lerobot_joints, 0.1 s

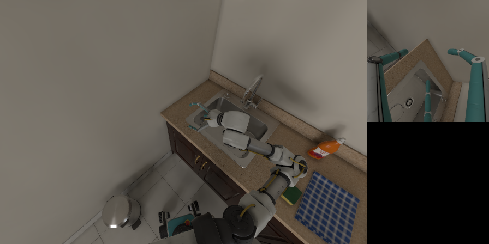R joints 70 71 -35 140 77 -79 101, 568 -221 1169, 69 32 -64, 66 -65 38, 121, tips 0 -67 200, 58 34 199, -58 34 199. Torso joints 305. Base. Head -15 55. Camera 108 -28 1820, 55 -14 -82, -26 -97 0
{"j1.pos": 69.9, "j2.pos": 70.8, "j3.pos": -34.6, "j4.pos": 140.0, "j5.pos": 77.1, "j6.pos": -78.9, "j7.pos": 100.7, "grip.pos": 69, "thumb_x.pos": 0.0, "thumb_y.pos": -67.1, "thumb_z.pos": 199.5, "index_x.pos": 58.3, "index_y.pos": 33.5, "index_z.pos": 199.1, "middle_x.pos": -57.9, "middle_y.pos": 33.7, "middle_z.pos": 199.3, "t1.pos": 305.1, "forward.pos": 0.0, "left.pos": 0.0, "turn_left.pos": 0.0, "pan.pos": -15.1, "tilt.pos": 55.0}

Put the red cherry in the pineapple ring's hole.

{"j1.pos": 69.8, "j2.pos": 70.9, "j3.pos": -34.6, "j4.pos": 140.0, "j5.pos": 77.1, "j6.pos": -78.8, "j7.pos": 100.7, "grip.pos": 69, "thumb_x.pos": 0.0, "thumb_y.pos": -67.3, "thumb_z.pos": 199.5, "index_x.pos": 58.2, "index_y.pos": 33.3, "index_z.pos": 199.1, "middle_x.pos": -57.9, "middle_y.pos": 33.8, "middle_z.pos": 199.1, "t1.pos": 305.1, "forward.pos": -1.2, "left.pos": 0.1, "turn_left.pos": 0.1, "pan.pos": -15.1, "tilt.pos": 55.0}
